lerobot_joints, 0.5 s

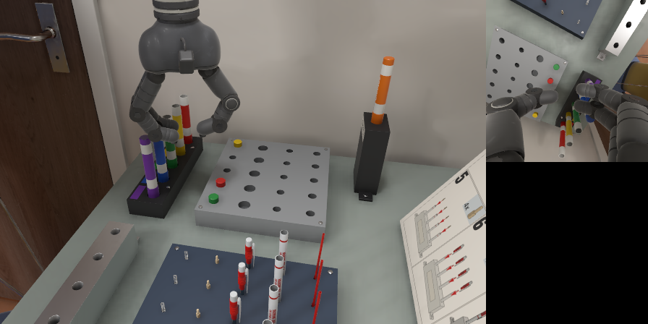R joints 121 26 -112 125 -68 18 2, 589 -45 113, 0 0 -100, -100 -10 0, 27, tips 0 -26 160, 15 24 160, -15 23 160. Torso joints 585. Camera 633 -598 418, 6 83 -55, 100 -8 -1
{"j1.pos": 120.7, "j2.pos": 25.7, "j3.pos": -111.8, "j4.pos": 125.4, "j5.pos": -68.2, "j6.pos": 18.0, "j7.pos": 2.2, "grip.pos": 18, "thumb_x.pos": 0.0, "thumb_y.pos": -26.0, "thumb_z.pos": 159.6, "index_x.pos": 15.2, "index_y.pos": 23.7, "index_z.pos": 160.2, "middle_x.pos": -15.2, "middle_y.pos": 22.8, "middle_z.pos": 159.6, "t1.pos": 585.1}

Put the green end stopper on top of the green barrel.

{"j1.pos": 115.3, "j2.pos": 26.2, "j3.pos": -116.6, "j4.pos": 122.0, "j5.pos": -66.2, "j6.pos": 11.0, "j7.pos": -2.8, "grip.pos": 17, "thumb_x.pos": 0.0, "thumb_y.pos": -24.8, "thumb_z.pos": 158.5, "index_x.pos": 15.2, "index_y.pos": 24.1, "index_z.pos": 160.1, "middle_x.pos": -15.2, "middle_y.pos": 22.6, "middle_z.pos": 159.2, "t1.pos": 585.4}
